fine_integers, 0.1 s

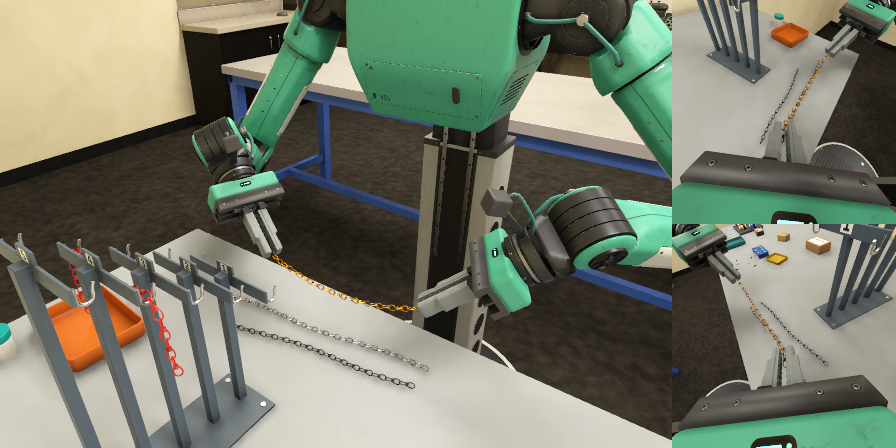R 487 -56 964, 27 77 -58, 94 -34 0, 7. L 468 210 966, 36 -71 -60, -90 -45 -1, 7. Base. Camera 932 425 1363, -69 -54 -49, -61 79 -2
48739,-5617,96397,-19653,-13814,-10122,746,46801,21036,96611,20879,-12989,10483,747,0,0,0

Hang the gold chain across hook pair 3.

50431,-6643,100498,-19603,-13807,-10210,43,49586,20103,100895,20599,-13082,10581,3,3,3,-1
